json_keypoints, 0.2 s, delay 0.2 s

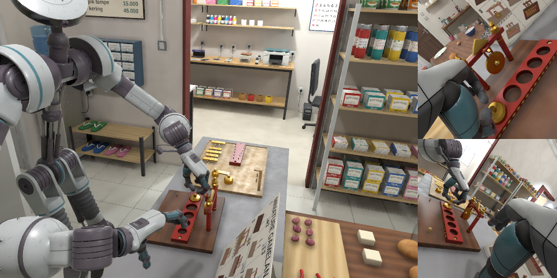R 620 -355 994, 22 43 -87, 37 79 49, 119, tips 21 -14 152, 30 130 154, 6 130 154. L 602 14 922, 5 0 -100, -94 34 -5, 3, tips 25 -41 133, 27 -73 135, 9 -56 79. Base. Camera 909 -969 1620, -24 88 -41, 96 28 4
{"right": {"points": [594.0, -407.4, 1099.1, 594.1, -410.2, 960.4, 646.1, -300.4, 1028.0], "thumb": [21.3, -13.6, 151.9], "index": [29.9, 129.6, 153.6], "middle": [5.8, 130.3, 154.5]}, "left": {"points": [595.5, 14.0, 1041.9, 590.9, 17.9, 921.4, 612.6, 9.9, 922.6], "thumb": [24.9, -41.1, 132.5], "index": [27.0, -73.5, 134.8], "middle": [9.1, -56.0, 78.6]}, "base": [0.0, 0.0, 0.000]}

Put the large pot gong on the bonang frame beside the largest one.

{"right": {"points": [593.9, -407.1, 1098.9, 593.9, -409.9, 960.2, 646.0, -300.1, 1027.7], "thumb": [21.2, -13.5, 151.9], "index": [30.0, 129.5, 153.6], "middle": [5.7, 130.2, 154.5]}, "left": {"points": [631.8, 94.5, 1053.5, 626.7, 97.0, 933.0, 648.9, 89.6, 934.2], "thumb": [23.9, -41.1, 132.5], "index": [26.0, -75.6, 134.8], "middle": [8.2, -53.8, 91.3]}, "base": [0.0, 0.1, 0.000]}
